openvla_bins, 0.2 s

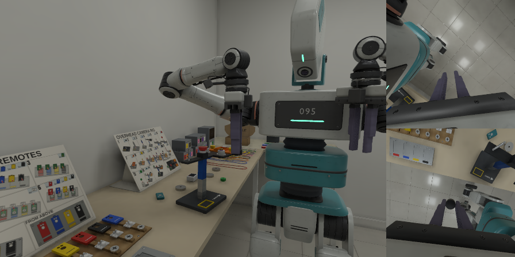R 130 60 680, 2 99 10, 33 -10 94, 30. L 461 51 626, 1 99 12, 42 11 -90, 23. Base. Camera 429, 0 -99 -12

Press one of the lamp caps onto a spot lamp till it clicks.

128 128 128 128 128 128 0 128 128 128 128 128 128 46 167 128 128
